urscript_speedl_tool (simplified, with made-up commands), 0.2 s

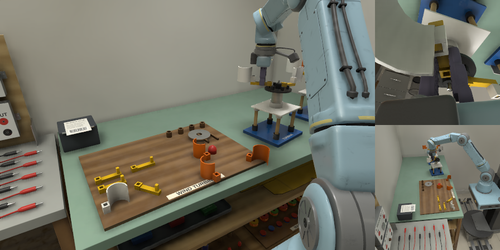R 249 222 821, 0 100 -2, 37 2 93, 13. Base. Camera 417, -1 42 91, 100 3 0

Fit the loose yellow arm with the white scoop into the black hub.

speedl(in_tool([0.003, -0.002, 0.019, 0.00, 0.00, 0.00]), a=5)
rq_move(229)
set_base([0.000, 0.000, 0.00])
